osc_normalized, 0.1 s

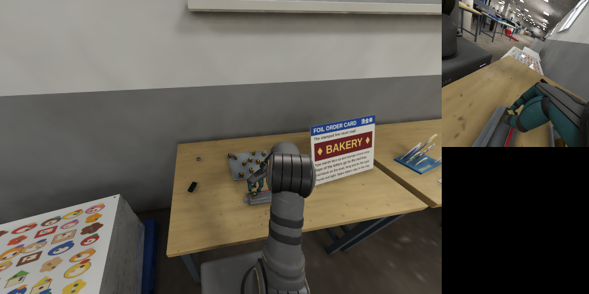R 372 -72 50, -31 2 -95, 6 100 0, 3, tips 12 29 104, 13 50 105, 5 38 52. Base. Camera 24 143 626, 76 -14 -63, -18 -98 0

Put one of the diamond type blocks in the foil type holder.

[-0.001, 0.001, -0.009, 0.001, 0.014, -0.001, 1.00, 0.000, 0.000, 0.000, 0.000, 0.000, 0.000, 0.000, 0.000, 0.000, 0.000, 0.000, 0.000]
